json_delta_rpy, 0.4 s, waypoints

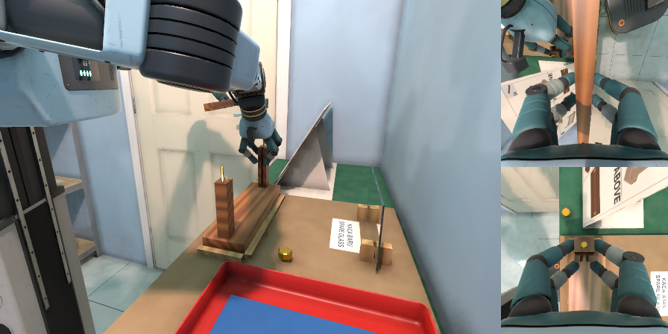R 452 146 147, 19 46 -87, 93 -37 0, 21, tips 19 -18 131, 19 18 131, -19 16 131, -19 -16 130. L 375 224 285, 16 -7 -98, -91 37 -17, 17, tips 18 16 131, 19 -17 131, -19 -17 131, -19 16 130. Base. Camera 387 -546 328, 4 95 -29, 100 -5 -1

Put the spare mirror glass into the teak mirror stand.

{"right": {"position": {"x": 0.0, "y": -0.2, "z": -4.2}, "rotation": {"roll": -0.1, "pitch": 0.1, "yaw": -0.1}, "grip": 0.03, "thumb": {"thumb_x": 0.1, "thumb_y": 16.9, "thumb_z": -6.8}, "index": {"index_x": 0.0, "index_y": -24.2, "index_z": -10.9}, "middle": {"middle_x": 0.0, "middle_y": -21.4, "middle_z": -8.9}, "ring": {"ring_x": 0.0, "ring_y": 20.7, "ring_z": -8.7}}, "left": {"position": {"x": 0.4, "y": -0.2, "z": 0.1}, "rotation": {"roll": 0.2, "pitch": 0.3, "yaw": -0.4}, "grip": 0.02, "thumb": {"thumb_x": -0.2, "thumb_y": -23.4, "thumb_z": -10.2}, "index": {"index_x": 1.0, "index_y": 37.7, "index_z": -23.0}, "middle": {"middle_x": 1.0, "middle_y": 37.0, "middle_z": -22.0}, "ring": {"ring_x": 1.0, "ring_y": -36.9, "ring_z": -25.0}}, "base": {"forward": 0.2, "left": -0.1, "turn_left": 0.0}}
